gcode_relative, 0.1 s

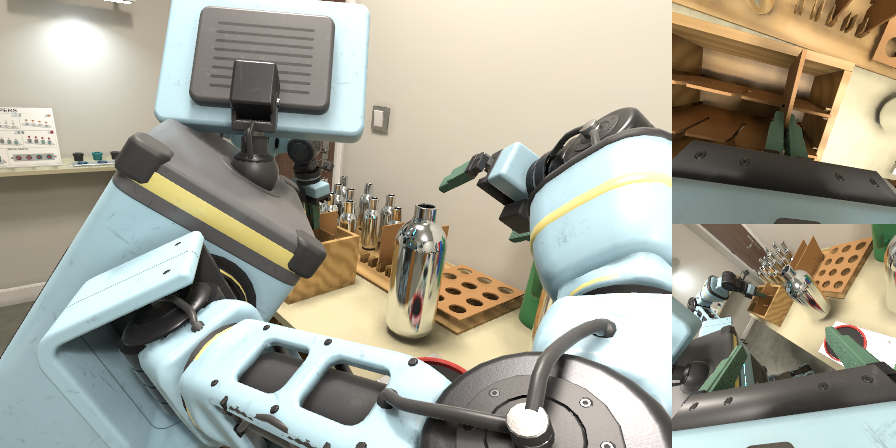R 437 -123 392, -6 88 -48, 84 -21 -50, 110. L 304 462 170, 18 10 -98, 49 -87 0, 4. Base. Camera 127 -632 542, 20 93 -32, 98 -19 8

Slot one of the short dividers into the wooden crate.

T2 G91 G1 X0.5 Y-0.1 Z-1.9 A0.0 B0.0 C0.0 S6.1
